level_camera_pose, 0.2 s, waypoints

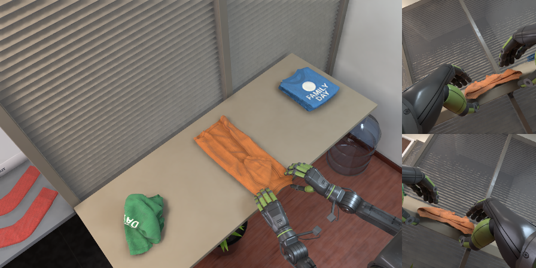R 201 1270 718, -78 47 41, -31 -87 39, 51, tips 15 14 124, 21 80 125, 4 80 125, -13 81 122, -28 83 109. L 108 1274 646, -26 47 84, 31 87 -39, 52, tips 15 -13 124, 21 -81 126, 4 -80 126, -12 -81 122, -28 -83 109. Base. Camera 1290, -9 79 60, 99 12 0
R550818430422547541469413539051t500500500i500500500m500500500r500500500l500500500 L527818412474547584531587461052t500500500i500500500m500500500r500500500l500500500 B500500500

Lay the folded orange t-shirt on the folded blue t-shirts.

R550816430422547541469413539052 L527817412474547584531587461052m500501500
